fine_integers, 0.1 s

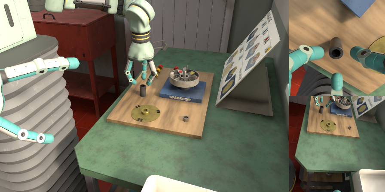R 422 -199 1115, 18 88 -45, 94 -29 -18, 142, tips 0 -82 147, 71 41 147, -71 41 147. L 422 267 906, 0 -1 -100, 94 -33 0, 43, tips 0 30 146, 25 -15 147, -26 -15 146. Base. Camera 719 -473 1323, -31 79 -52, 94 35 -3
42196,-19915,111508,-18234,-11983,-9580,14210,0,-8182,14668,7069,4080,14674,-7070,4080,14674,42152,26670,90601,25588,18082,-59,4308,0,2951,14647,2525,-1462,14685,-2595,-1491,14641,0,0,0

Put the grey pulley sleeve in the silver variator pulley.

42167,-19898,111523,-18233,-11983,-9579,14210,0,-8180,14669,7068,4079,14675,-7068,4079,14675,42277,26853,88386,25647,18124,24,3490,0,2451,14647,2025,-1162,14685,-2195,-1291,14641,8,-11,-1
